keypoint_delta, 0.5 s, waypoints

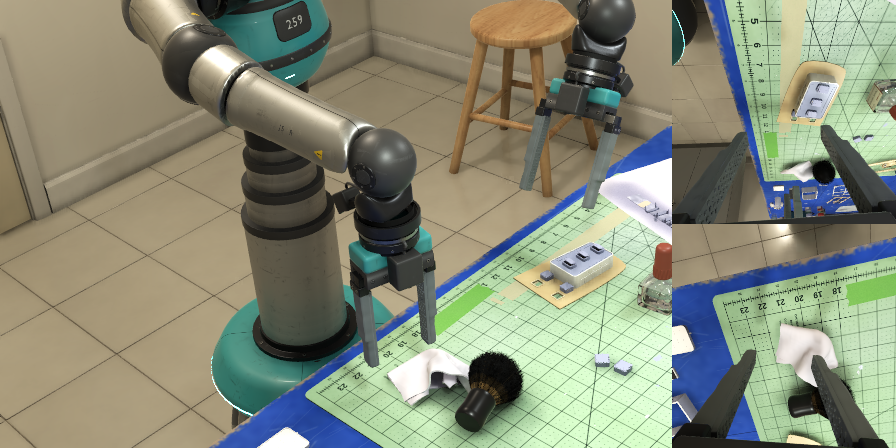R -6 743 924, 1 100 -2, 89 0 45, 61. L 213 713 1172, -33 86 -39, 76 0 -65, 80. Camera 1571, -6 53 85, 99 10 0

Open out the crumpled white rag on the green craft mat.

R500551505537500512468500473 L500500500
